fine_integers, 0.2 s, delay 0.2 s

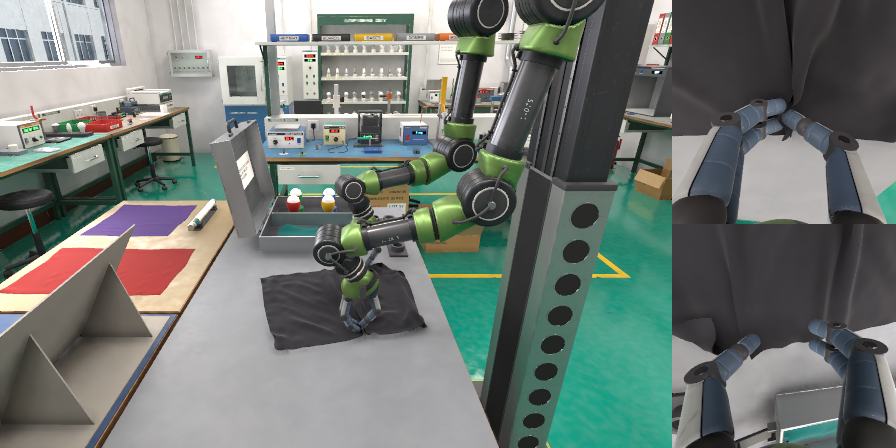R 395 -110 47, 19 6 -98, 97 15 20, 54, tips 0 -36 146, 12 35 147, -12 35 147. L 402 172 16, 0 0 -100, -99 -13 0, 0, tips 0 7 142, 12 -6 144, -12 -7 144. Base. Camera 450 1000 634, 1 -92 -39, -100 -1 -1
39493,-11030,4746,19619,23000,2513,5397,0,-3598,14560,1151,3477,14657,-1152,3541,14669,40151,17201,1619,-23588,20705,1,0,0,650,14154,1151,-646,14388,-1152,-696,14381,0,0,0

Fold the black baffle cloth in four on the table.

44851,-10315,5078,19628,23039,2393,6902,0,-4398,14560,1151,4277,14657,-1151,4241,14669,40279,17231,1457,-23608,20710,12,0,0,-1171,13112,1151,955,13588,-1151,963,13585,6,16,3
